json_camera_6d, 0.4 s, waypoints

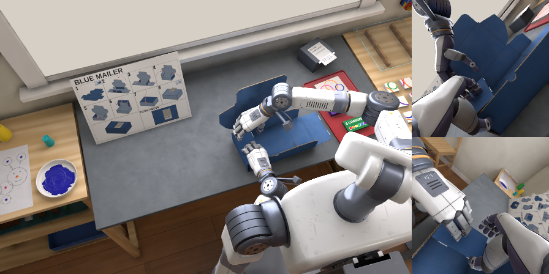R 170 -11 1377, 1 43 90, -94 31 -14, 62, tips 15 11 124, 21 90 125, 4 86 125, -12 84 121, -28 85 109. L 186 84 1389, -24 6 97, 10 99 -4, 59, tips 15 -13 124, 22 -87 126, 4 -87 125, -13 -80 121, -28 -81 109. Base. Camera 1349, 0 -46 -89
{"right": {"position": [0.170, -0.011, 1.377], "rotation": [0.340, 0.846, -0.412, -0.940, 0.312, -0.135], "gripper": 0.062, "thumb": [0.015, 0.011, 0.124], "index": [0.021, 0.090, 0.125], "middle": [0.004, 0.086, 0.125], "ring": [-0.012, 0.084, 0.121], "little": [-0.028, 0.085, 0.109]}, "left": {"position": [0.186, 0.084, 1.389], "rotation": [0.965, -0.089, 0.246, 0.100, 0.994, -0.036], "gripper": 0.059, "thumb": [0.015, -0.013, 0.124], "index": [0.022, -0.087, 0.126], "middle": [0.004, -0.087, 0.125], "ring": [-0.013, -0.080, 0.121], "little": [-0.028, -0.081, 0.109]}, "base": [0.000, 0.000, 0.000]}

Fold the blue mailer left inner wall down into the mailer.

{"right": {"position": [0.214, -0.045, 1.322], "rotation": [0.087, 0.896, -0.436, -0.996, 0.074, -0.046], "gripper": 0.058, "thumb": [0.015, 0.011, 0.124], "index": [0.021, 0.084, 0.125], "middle": [0.004, 0.083, 0.125], "ring": [-0.012, 0.084, 0.121], "little": [-0.027, 0.085, 0.110]}, "left": {"position": [0.182, 0.088, 1.398], "rotation": [0.964, -0.085, 0.252, 0.106, 0.992, -0.072], "gripper": 0.046, "thumb": [0.015, -0.013, 0.124], "index": [0.021, -0.084, 0.125], "middle": [0.004, -0.083, 0.125], "ring": [-0.013, -0.079, 0.121], "little": [-0.028, -0.082, 0.109]}, "base": [0.000, 0.000, 0.000]}
